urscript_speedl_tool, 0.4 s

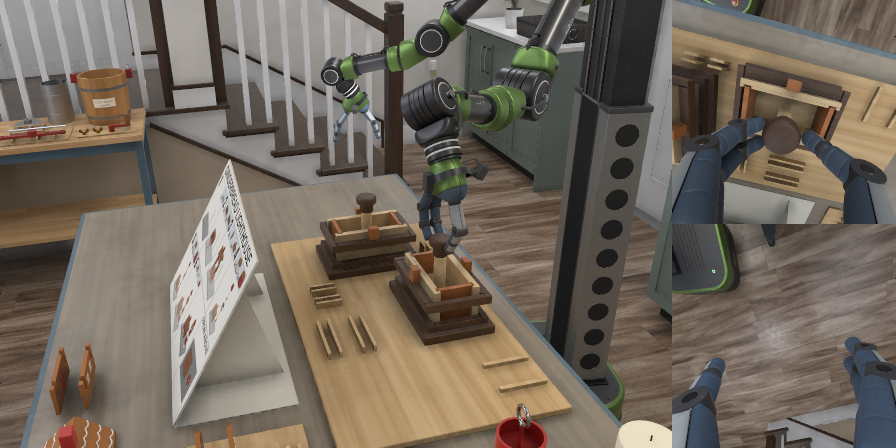R 45 714 2139, 0 100 0, -100 0 -3, 126, tips 0 -75 146, 12 74 147, -12 74 147. L 168 536 1021, -2 100 5, 38 5 -93, 39, tips 0 28 145, 12 -28 147, -12 -29 147. Base. Camera 699, -2 44 90, 100 4 0

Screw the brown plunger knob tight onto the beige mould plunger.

speedl(in_tool([0.000, 0.000, 0.000, 0.00, 0.00, 0.00]), a=5) # right
rq_move(0) # right
set_thumb([0.000, 0.000, 0.000]) # right
set_index([0.000, 0.000, 0.000]) # right
set_middle([0.000, 0.000, 0.000]) # right
speedl(in_tool([0.005, 0.001, 0.001, 0.00, -0.09, -1.97]), a=5) # left
rq_move(170) # left
set_thumb([0.000, 0.004, 0.002]) # left
set_index([0.000, 0.000, 0.000]) # left
set_middle([0.000, 0.000, 0.000]) # left
set_base([0.000, 0.000, 0.000])
